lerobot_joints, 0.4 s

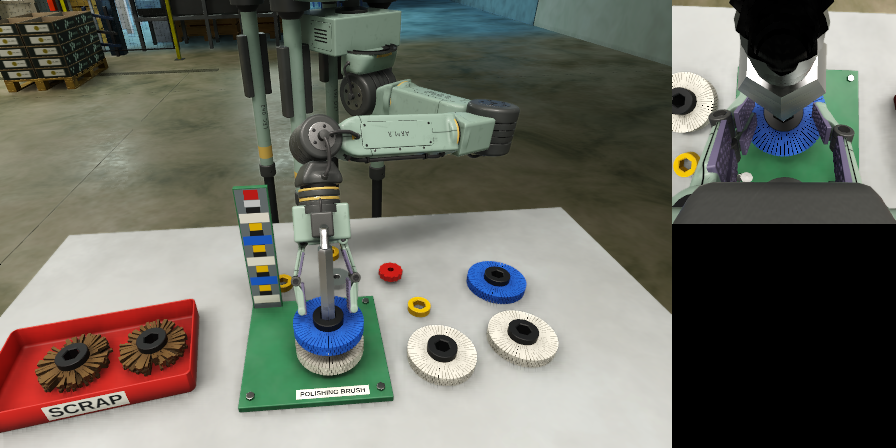R joints -5 91 83 109 119 87 107, 650 -423 119, 47 -27 -84, -50 -87 0, 63. Torso joints 615. Base. Camera 1049 -675 563, -69 47 -54, 58 82 -3
{"j1.pos": -5.3, "j2.pos": 90.6, "j3.pos": 82.7, "j4.pos": 109.4, "j5.pos": 118.7, "j6.pos": 87.3, "j7.pos": 106.5, "grip.pos": 53, "t1.pos": 615.4, "forward.pos": 0.0, "left.pos": 0.0, "turn_left.pos": 0.0}

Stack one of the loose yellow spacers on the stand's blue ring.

{"j1.pos": -6.8, "j2.pos": 94.4, "j3.pos": 75.8, "j4.pos": 115.1, "j5.pos": 112.4, "j6.pos": 93.7, "j7.pos": 104.0, "grip.pos": 53, "t1.pos": 616.9, "forward.pos": -0.1, "left.pos": 0.1, "turn_left.pos": 0.0}
